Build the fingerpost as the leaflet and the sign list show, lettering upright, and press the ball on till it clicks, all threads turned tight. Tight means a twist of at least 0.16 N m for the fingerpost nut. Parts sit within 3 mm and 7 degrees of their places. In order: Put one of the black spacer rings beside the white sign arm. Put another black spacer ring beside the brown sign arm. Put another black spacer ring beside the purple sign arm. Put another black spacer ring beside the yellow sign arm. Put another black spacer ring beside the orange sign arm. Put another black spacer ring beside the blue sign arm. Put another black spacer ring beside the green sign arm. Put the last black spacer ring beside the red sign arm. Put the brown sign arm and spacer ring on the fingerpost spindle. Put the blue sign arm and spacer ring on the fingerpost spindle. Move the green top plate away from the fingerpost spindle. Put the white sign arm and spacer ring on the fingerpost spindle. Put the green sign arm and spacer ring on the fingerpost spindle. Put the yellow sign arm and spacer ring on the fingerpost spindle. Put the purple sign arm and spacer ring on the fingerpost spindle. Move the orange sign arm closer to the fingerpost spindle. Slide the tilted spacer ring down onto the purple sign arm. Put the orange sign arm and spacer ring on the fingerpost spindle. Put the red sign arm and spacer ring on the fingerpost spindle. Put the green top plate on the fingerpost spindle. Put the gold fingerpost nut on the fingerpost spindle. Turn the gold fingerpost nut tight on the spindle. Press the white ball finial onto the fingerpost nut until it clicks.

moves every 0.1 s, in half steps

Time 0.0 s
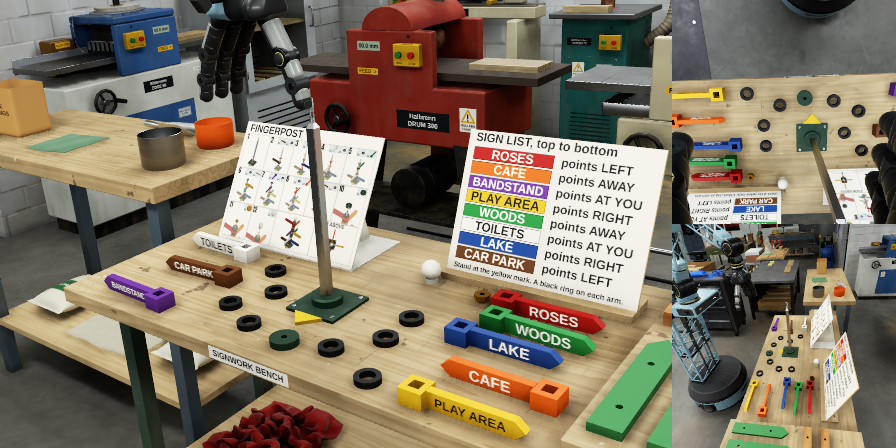C522 R467561537500600500428500569153t500408676i530590678m500590678r470590678e375445483

hold
B502500494
B508500480
R502500499 B516499463
R506502498 B521499451
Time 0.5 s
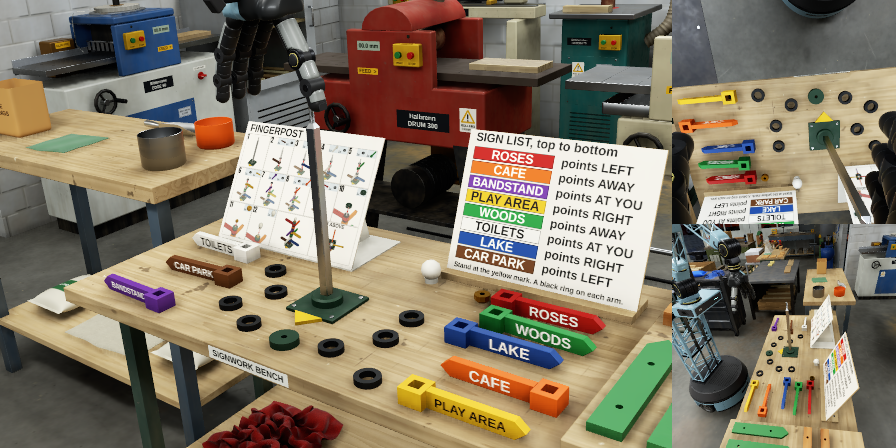C522 R476560529500600500433500574153t500408676i530590678m500590678r470590678e379445483

B521499450
B517499459
B510500475
B507500490
R495498504 B514500496
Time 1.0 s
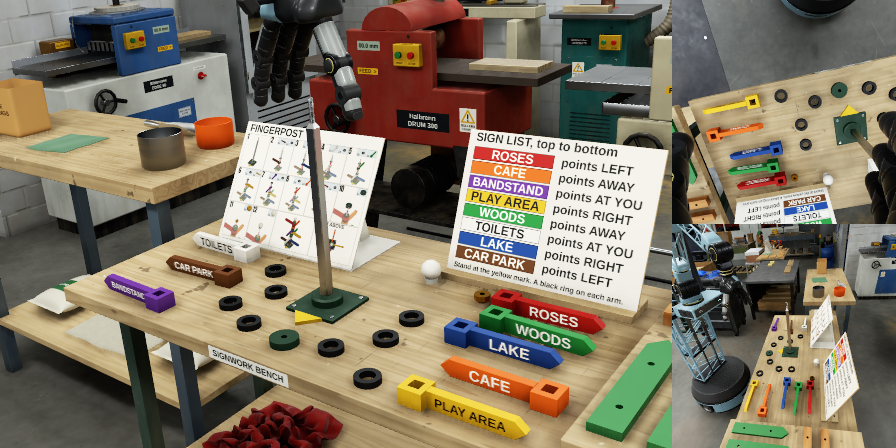C522 R487560517500600501441499581153t500408676i530590678m500590678r470590678e388445481

B528500494
R506504504 B542500490
B552499487
B558499486
B560499487
